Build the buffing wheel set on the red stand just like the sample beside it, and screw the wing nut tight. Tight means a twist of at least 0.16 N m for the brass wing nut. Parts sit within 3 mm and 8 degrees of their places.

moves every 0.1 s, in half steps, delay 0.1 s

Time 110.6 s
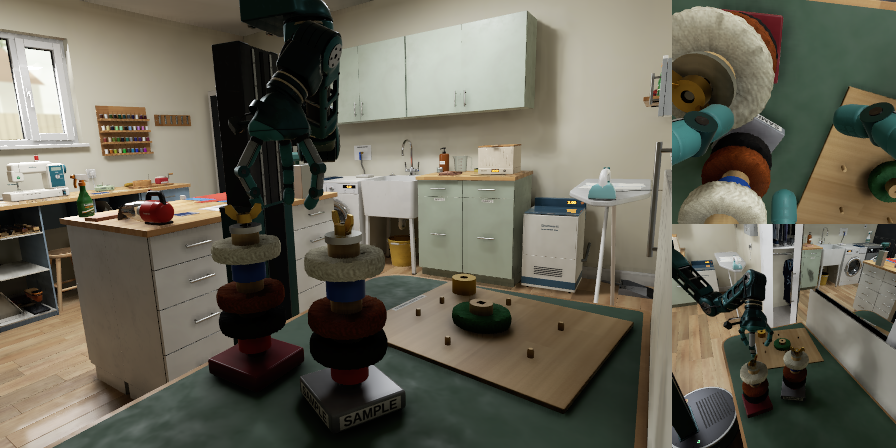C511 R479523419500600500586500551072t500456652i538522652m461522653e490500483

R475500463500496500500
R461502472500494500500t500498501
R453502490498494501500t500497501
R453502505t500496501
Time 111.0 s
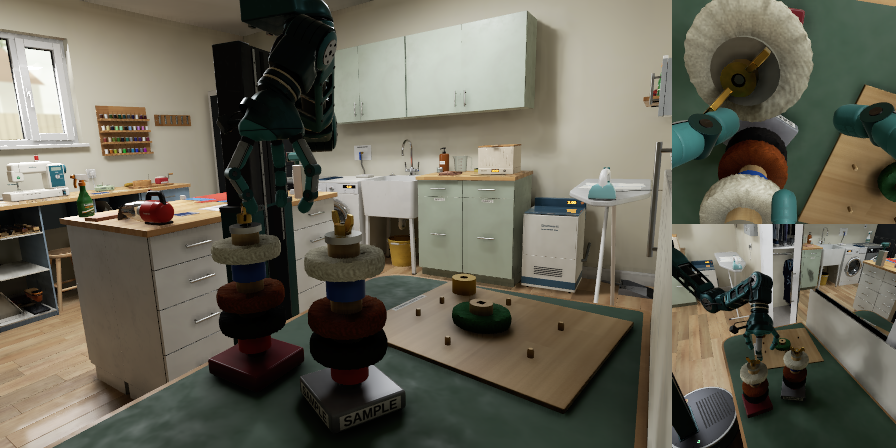C511 R475523411499600501585500553070t500459651i538522652m461522653e488495479

R467500509499498498500t500496501
Rt500496501
hold
R501500502t500497500
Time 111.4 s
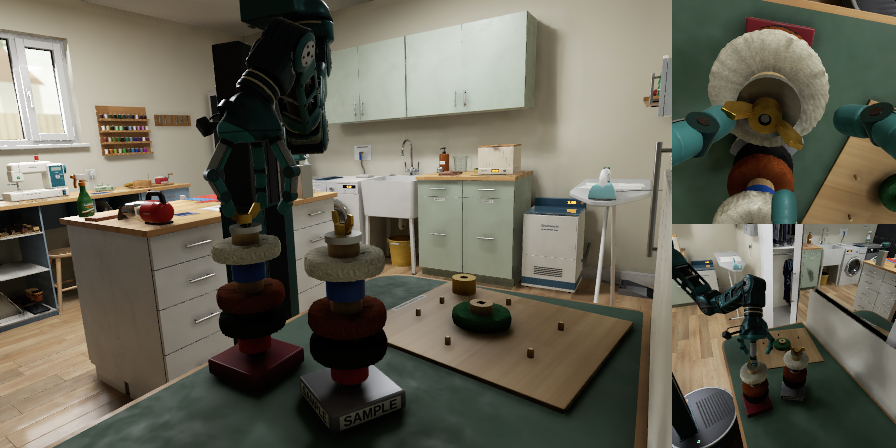C511 R469524412500600500583500555072t500455653i538522652m461522653e484496480

R500500504t500498500
R490500519500498500500
R481500535500496500500
R488500546500496500500
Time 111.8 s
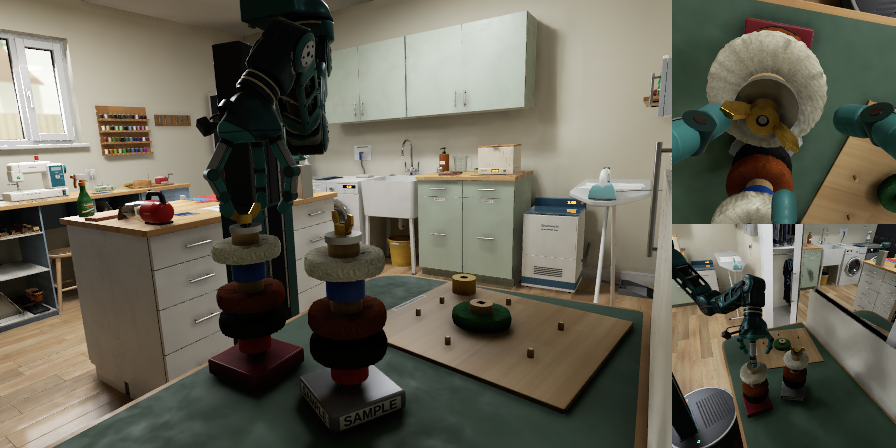C511 R468524413500600500583500556074t500454653i538522652m461522653e484497481

R502500549500496500500t500501500
R521500543501496502500
R536502531501496502500t500503500
R546500512502496499500
